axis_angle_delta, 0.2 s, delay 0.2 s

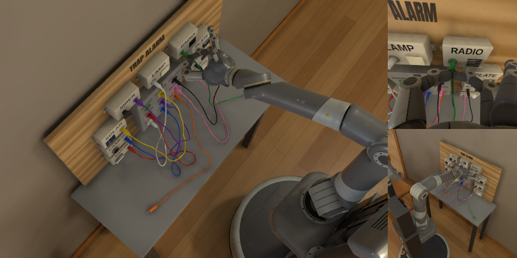R 696 51 339, 91 10 -39, 11 -99 0, 1, tips 0 -13 157, 30 118 163, 0 11 160, -30 118 163. Base. Camera 184 574 1490, 26 -28 -92, -70 -71 3

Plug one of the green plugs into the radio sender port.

position: 1.3 0.2 0.1; rotation: 0.89 -0.32 -0.33 0.3; gripper: 0.0; thumb: 0.0 1.4 -0.8; index: 0.0 -1.3 0.9; middle: 0.0 -2.5 -1.6; ring: 0.0 -1.3 0.9
base: 0.0 0.0 0.0
